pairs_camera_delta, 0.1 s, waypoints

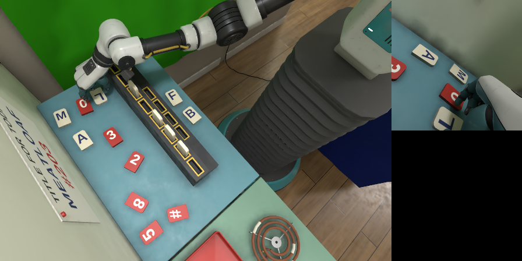R -326 -120 771, -16 36 92, -83 45 -33, 28, tips 15 17 125, 15 77 126, 6 44 74, -10 41 66, -22 39 60. Base. Camera 738, 11 -38 -92

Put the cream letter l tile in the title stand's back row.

position x=+9 y=+0 z=+2 rotation rx=+1.0 ry=+1.5 rz=-0.5 thumb thumb_x=+1 thumb_y=+0 thumb_z=+0 index index_x=+0 index_y=-1 index_z=+0 middle middle_x=+0 middle_y=+0 middle_z=+0 ring ring_x=+0 ring_y=+0 ring_z=+0 little little_x=+0 little_y=+0 little_z=-1 | base forward=+0 left=+0 turn_left=+0.0
